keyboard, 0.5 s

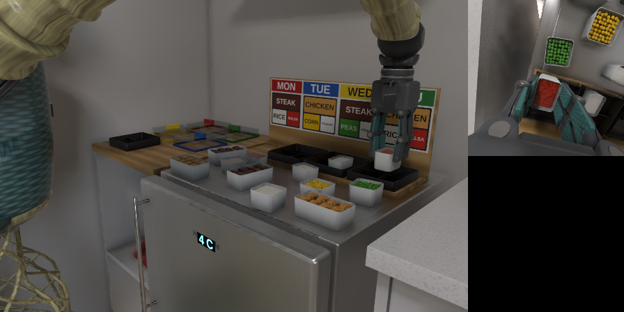R 334 214 792, 0 100 0, -68 0 73, 40. Base. Camera 315, 0 27 96, 100 1 0

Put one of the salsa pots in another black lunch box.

> d10 f12 w9 x2
